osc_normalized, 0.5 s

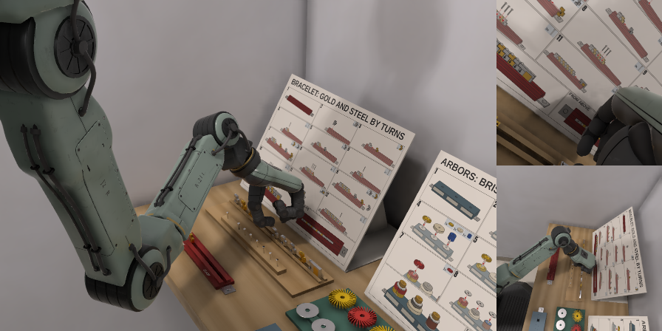R 542 262 45, -1 -15 -99, 100 -5 0, 3, tips 22 40 129, 24 72 130, 8 53 89, -14 49 79. Camera -12 -724 756, 40 80 -45, 89 -45 -2

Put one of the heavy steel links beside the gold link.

[-0.002, 0.002, -0.118, 0.000, 0.000, 0.000, 0.95, 0.000, 0.000, 0.000, 0.000, 0.000, 0.000, 0.000, 0.000, 0.000, 0.000, 0.000, 0.000]
